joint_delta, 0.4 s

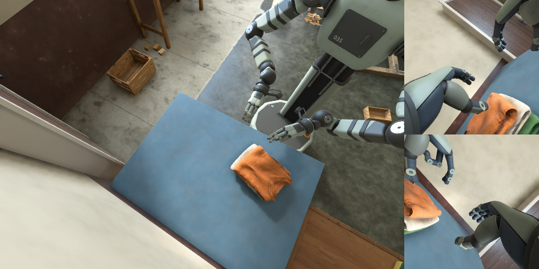R joints 25 40 115 116 -34 35 -148, 530 -72 985, 66 22 -71, 67 24 70, 55, tips 12 5 104, 17 73 105, 4 73 105, -10 74 102. L joints 85 25 31 111 -81 56 -121, 529 66 990, 67 -22 -70, -67 22 -71, 55, tips 12 -6 105, 20 -73 106, 5 -73 105, -8 -34 56. Torso joints 824. Base. Camera 916 100 1748, -21 -31 -93, -75 66 -5

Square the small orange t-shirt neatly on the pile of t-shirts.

R501499500499501500501499t500500500i500500500m500500500r500501500 L500501500499502500503501t500500500i500501500m500500500r500500500 B520380618
